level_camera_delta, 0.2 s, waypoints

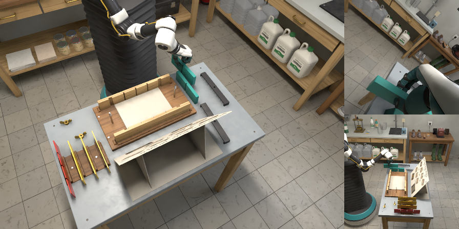R 77 881 907, 0 100 0, 85 0 52, 10, tips 15 33 124, 23 57 126, 6 58 125, -10 40 61, -21 40 55. Base. Camera 970, 3 83 56, 100 -4 0

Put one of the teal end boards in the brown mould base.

R503464488500503500490t503521492i498488496m499491496r500500497l500500499 B500500500
